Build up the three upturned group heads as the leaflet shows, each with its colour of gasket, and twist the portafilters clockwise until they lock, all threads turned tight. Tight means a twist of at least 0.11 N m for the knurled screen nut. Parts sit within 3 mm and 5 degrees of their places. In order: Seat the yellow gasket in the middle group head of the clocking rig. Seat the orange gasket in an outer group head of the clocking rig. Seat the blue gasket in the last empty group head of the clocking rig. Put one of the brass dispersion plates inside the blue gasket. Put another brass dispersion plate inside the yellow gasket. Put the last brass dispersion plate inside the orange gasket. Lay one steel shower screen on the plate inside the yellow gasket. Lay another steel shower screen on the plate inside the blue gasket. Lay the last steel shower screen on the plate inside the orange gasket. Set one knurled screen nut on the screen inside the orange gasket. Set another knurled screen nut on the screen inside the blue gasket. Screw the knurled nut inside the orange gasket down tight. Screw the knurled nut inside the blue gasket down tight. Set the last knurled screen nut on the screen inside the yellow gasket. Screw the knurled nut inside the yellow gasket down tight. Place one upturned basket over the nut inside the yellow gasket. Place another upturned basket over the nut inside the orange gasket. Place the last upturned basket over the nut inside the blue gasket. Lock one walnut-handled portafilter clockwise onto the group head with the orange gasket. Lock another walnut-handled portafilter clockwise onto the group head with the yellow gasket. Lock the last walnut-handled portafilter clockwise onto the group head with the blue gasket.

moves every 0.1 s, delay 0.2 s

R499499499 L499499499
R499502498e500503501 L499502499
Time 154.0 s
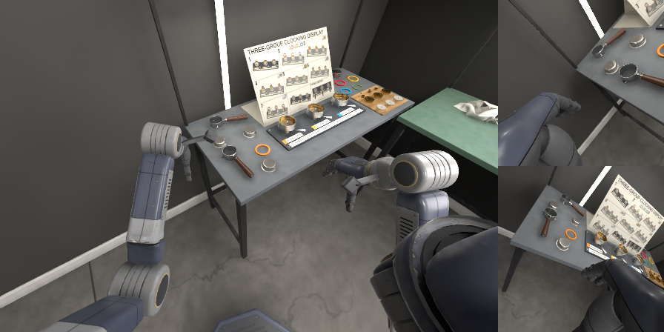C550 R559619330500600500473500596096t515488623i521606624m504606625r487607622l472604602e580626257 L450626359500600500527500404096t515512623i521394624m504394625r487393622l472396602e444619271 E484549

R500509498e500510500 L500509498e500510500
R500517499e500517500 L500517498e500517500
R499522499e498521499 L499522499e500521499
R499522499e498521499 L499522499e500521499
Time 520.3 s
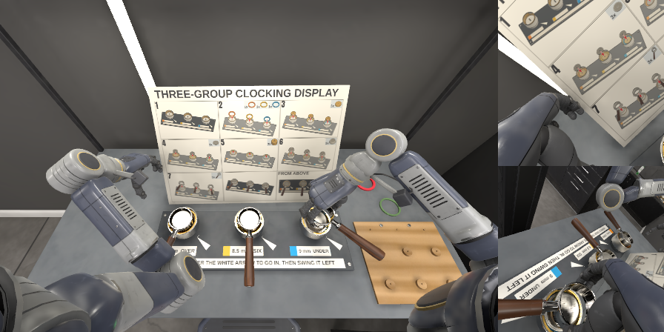C553 R548634309508600499407507465060t515508625i524583625m505584625r490543556l478542551e611598262 L424634335500600500482500402081t515501624i524406625m506405625r490460566l478461559e460627267 E500553

R499499499
hold
R499504499499501499500
R498509499499502499500
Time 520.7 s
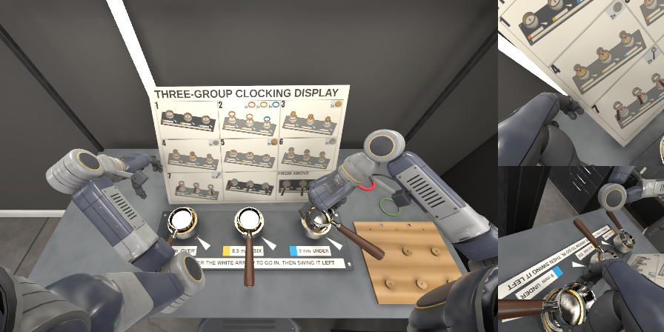C553 R548635309508600499406507465060t515508625i524583625m505584625r490543556l478542551e611598262 L424634335500600500482500402081t515501624i524406625m506405625r490460566l478461559e460627267 E500553

R498508499
R500504499
R500502499
R500502499
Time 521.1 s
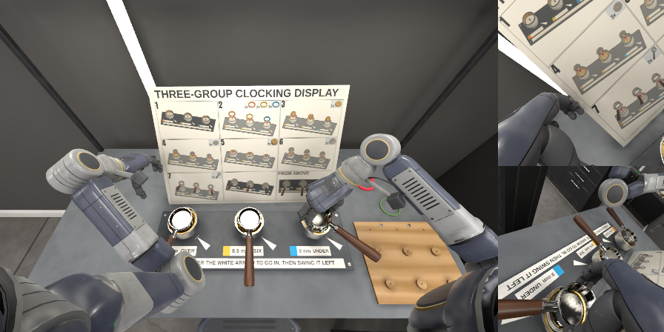C553 R548638309509600498406508467060t515508625i524583625m505584625r490543556l478542551e610600261 L424634335500600500482500402081t515501624i524406625m506405625r490460566l478461559e460627267 E500553

R500501499
R500500499
R500499500
R501499501
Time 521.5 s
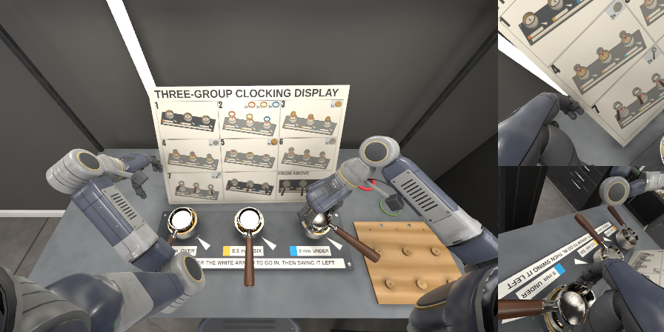C553 R548639309508600498406507467060t515508625i524583625m505584625r490543556l478542551e610600261 L424634335500600500482500402081t515501624i524406625m506405625r490460566l478461559e460627267 E500553

hold
R499500499t504545488i497476496m501476493
R499502499
R499504499
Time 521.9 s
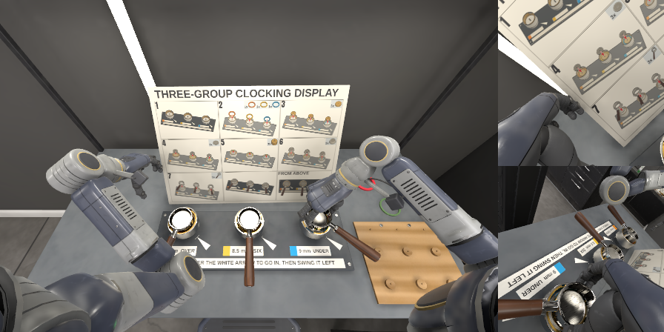C553 R549640310508600498406507467060t515508625i524583625m506584625r490543556l478542551e610600261 L424634335500600500482500402081t515501624i524406625m506405625r490460566l478461559e460627267 E500553

R499503498
R498502497
R499502498499500501500
R500503499497500502500
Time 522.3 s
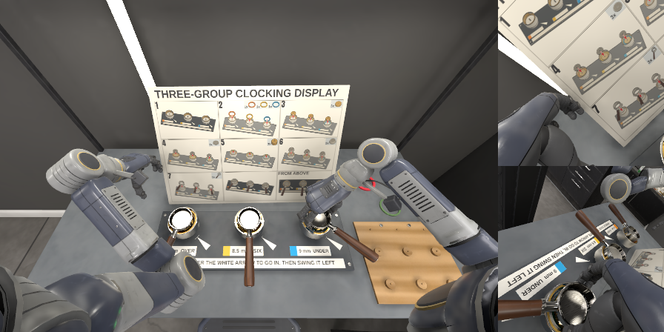C553 R549642310509600498406508467060t515508625i524583626m507583625r490543556l478542551e609601261 L424634335500600500482500402081t515501624i524406625m506405625r490460566l478461559e460627267 E500553

R501503500496500502500
R501502501497500502500
R501502501497500502500
R500502500497500502500
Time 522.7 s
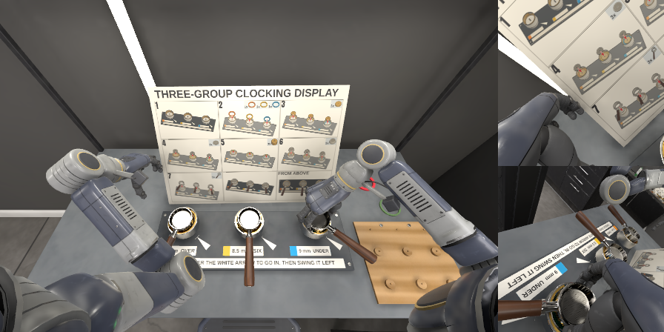C553 R549644310505600494406503467060t515508625i524583626m507583625r490543556l478542551e609602261 L424634335500600500482500402081t515501624i524406625m506405625r490460566l478461559e460627267 E500553

hold
hold
R500500499500504499500
R500500499500508500500
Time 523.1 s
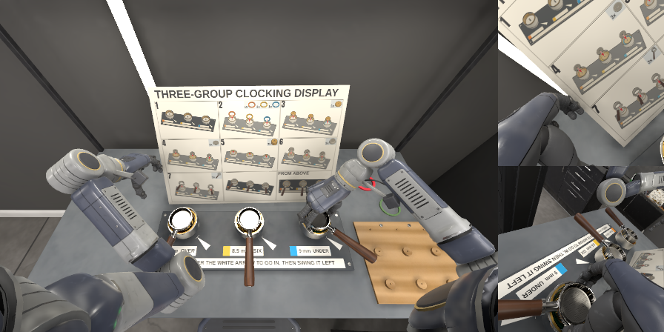C553 R549644310503600491406500467060t515508625i524582626m507583625r490543556l478542551e608602262 L424634335500600500482500402081t515501624i524406625m506405625r490460566l478461559e460627267 E500553

R500500499500513500500t505546488m500477494e501504487
R500500499500517500500
R500500499500518500500
R499500499500518499500
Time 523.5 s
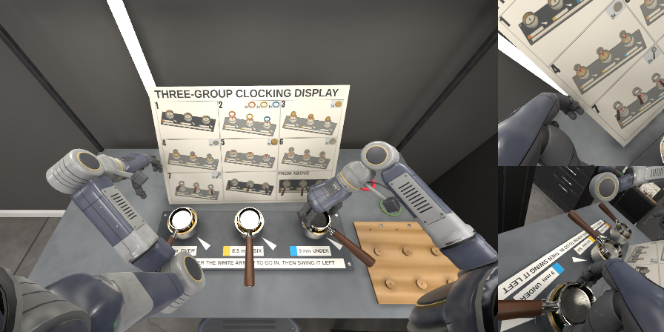C553 R549644310502600491402500481060t515508625i524583626m507583625r490543556l478542551e608604256 L424634335500600500482500402081t515501624i524406625m506405625r490460566l478461559e460627267 E500553

R499500499500518499500
R500500499500517500500e497506481
R500500499500517500500
R500500499500518500500
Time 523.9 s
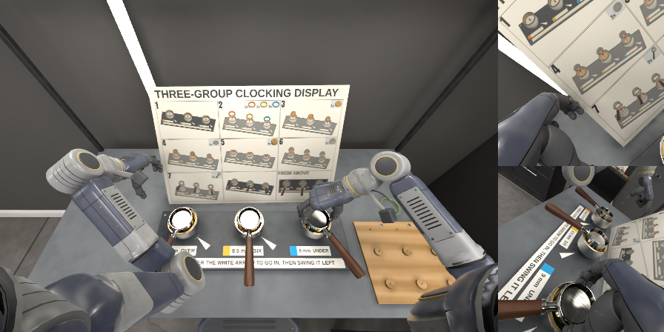C553 R549644310500600491400500509060t515508625i524583626m507583625r490543556l478542551e607608247 L424634336500600500482500402081t515501624i524406625m506405625r490460566l478461559e460627267 E500553

R500500499500518500500
R500500499500518500500t509546488
R500500500500514500500t513546488
R500500501500510499500t518546489m497475494
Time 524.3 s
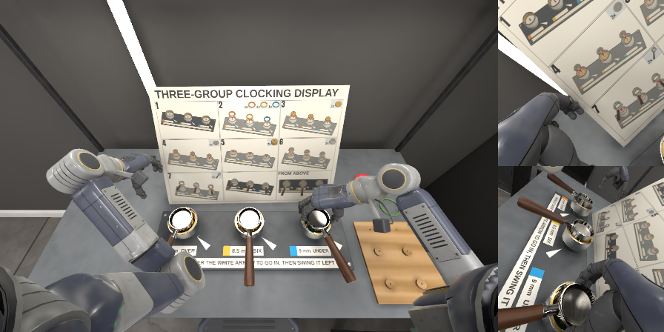C553 R549644310497600491406500534059t508509624i525582626m509584625r490543556l478542551e604611239 L424634336500600500482500402081t515501624i524406625m506405625r490460566l478461559e460627267 E500553

Rt520546488
R501500501500503500500
Rt519546487m497475493
hold
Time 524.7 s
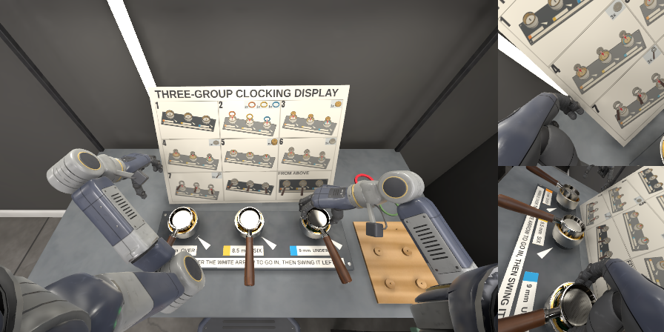C553 R549644310496600491410500543059t509508624i526581626m509584625r490543556l478542551e603612237 L424634336500600500482500402081t515501624i524406625m506405625r490460566l478461559e460627267 E500553

R501501500t515536494i496483498m498481496
Rt504513500i498494500m499493500
Rt498499500i500501500m500501500
Rt499498500i500502500m500502500
Rt499497500i500503500m500503500
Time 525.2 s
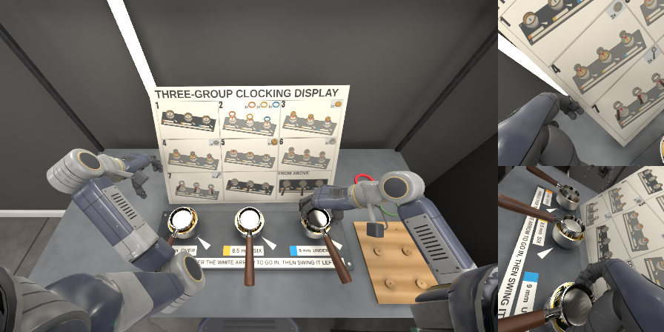C553 R549644310496600492410500544062t510507624i526582626m509585625r490543556l478542551e603612237 L424634336500600500482500402081t515501624i524406625m506405625r490460566l478461559e460627267 E500553

R500500500t500497499i500503500m500503500 L500499499
Rt502490499i499511499m499511500r500498504l501498502
Rt504492500i498512499r500499504l500499503
Rt504496501i498507500m498505500r500498507l501498506
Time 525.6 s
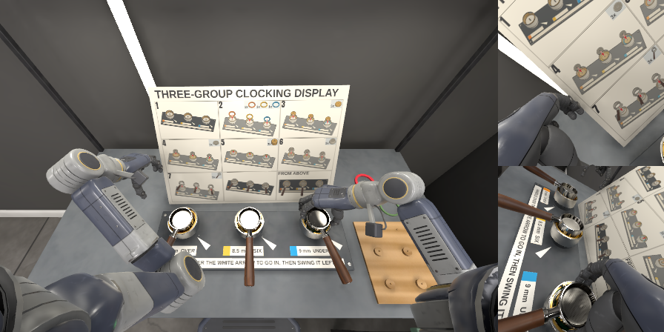C553 R549645311496600492411500545072t510502624i526588626m508591625r490543556l478542551e602612236 L424634336500600500482500402081t515501624i524406625m506405625r490460566l478461559e460627267 E500553

Rt504501501i499501500m499499500l500499505
Rm499497500r500500504l500499502
R500499499r500500502l500500502
Rr500500502
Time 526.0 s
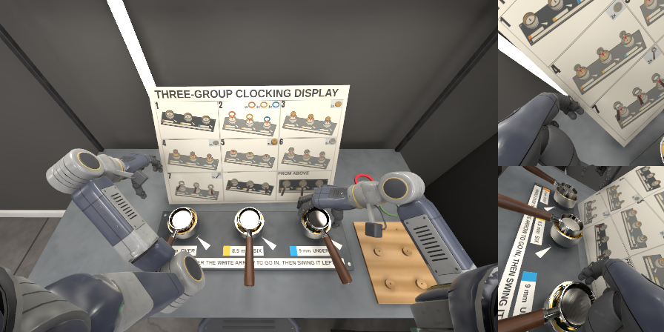C553 R549645311496600492411500545081t515498624i524594625m507595625r490541564l478539557e602612236 L424634336500600500482500402081t515501624i524406625m506405625r490460566l478461559e460627267 E500553

R500497499t500501500
R499495499r500500502l500500501
R499490499l500500501e506496503
R499484498501500500500e508493505
R500474498502500499500
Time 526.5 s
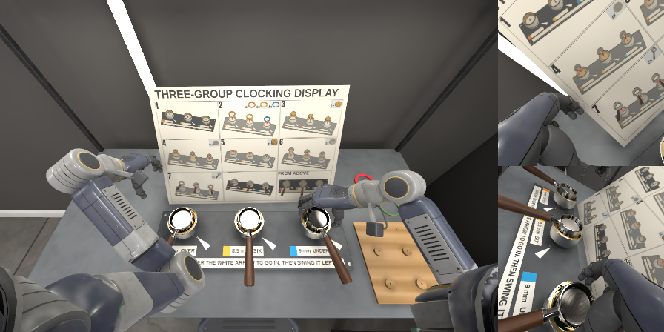C553 R549643311496600492411500545080t515499625i524594625m507594625r490541566l478539559e604612237 L424634336500600500482500402081t515501624i524406625m506405625r490460566l478461559e460627267 E500553

R500467498503500498500
R499467498504500498500
R499471499504500498500
R499478499503500499500r500499500
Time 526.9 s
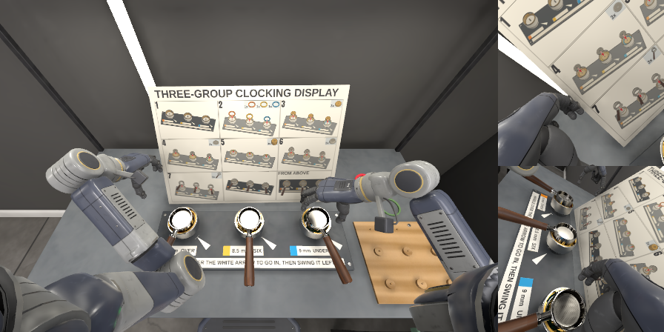C553 R549631310498600495411500545080t515499625i524594625m507594625r490541566l478539559e608607240 L424634336500600500482500402081t515501624i524406625m506405625r490460566l478461559e460627267 E500553

R499486498502500499500
R499493498
hold
hold
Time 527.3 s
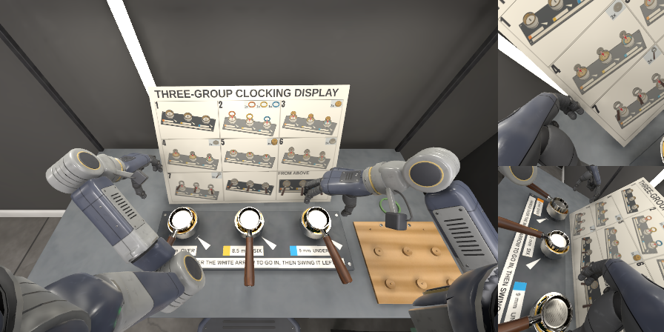C553 R549623310500600500411500545080t515499625i524594625m507594625r490540566l478539559e610605243 L424634336500600500482500402081t515501624i524406625m506405625r490460566l478461559e460627267 E500553

hold
hold
hold
R500500500
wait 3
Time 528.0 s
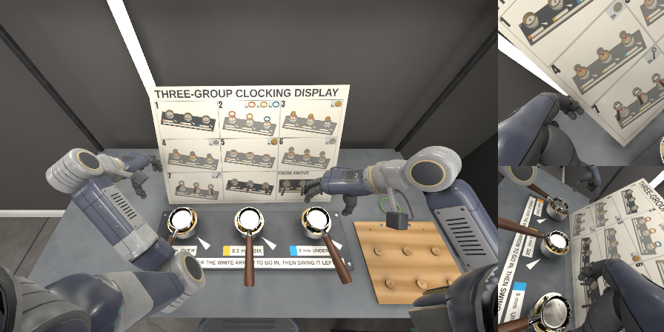C553 R549623310500600499411500545080t515499625i524594625m507594625r490540566l478539559e610605243 L424634336500600500482500402081t515501624i524406625m506405625r490460566l478461559e460627267 E500553

L499492499500498500500
L498483499500496500500
L496472499500494500500
L491464499500492500500
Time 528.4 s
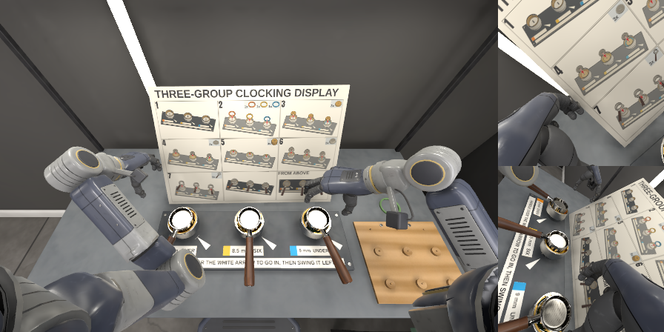C553 R549623311500600499411500545080t515499625i524594625m507594625r490540566l478539559e610605243 L424630336500600500485500401081t515501624i524405625m506405625r490460566l478461559e460626270 E500553

L479461499500490500500
L467465499500489500500
L458478499500489500500
L454491499500490500500e481484523
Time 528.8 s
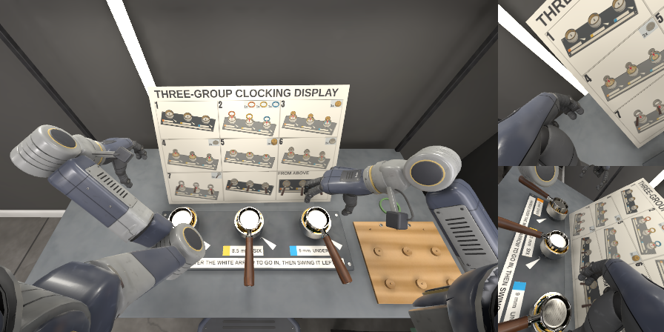C553 R549623310500600499411500545080t515499625i524594625m507594625r490540566l478539559e609605243 L415615336500600500500500400081t515501624i524405625m506405625r490460566l478461559e458618285 E500553

L458500499500491500500e484489515
L467504499500493500500
L478506499501495500500
L487506499501496500500
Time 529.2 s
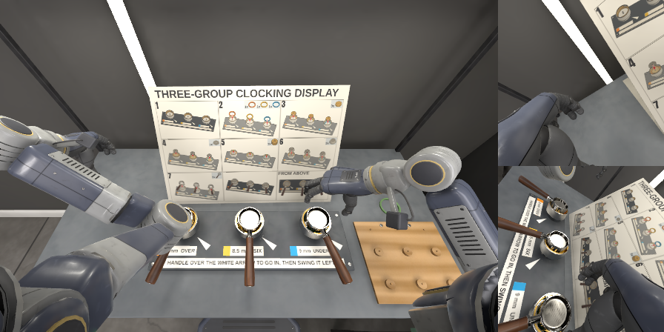C553 R549623310500600499411500545080t515499625i524594625m507594625r490540566l478539559e610605243 L398613336501600500513500401081t515501624i524405625m506405625r490460566l478461559e450613293 E500553

L494504499500498501500
hold
hold
hold
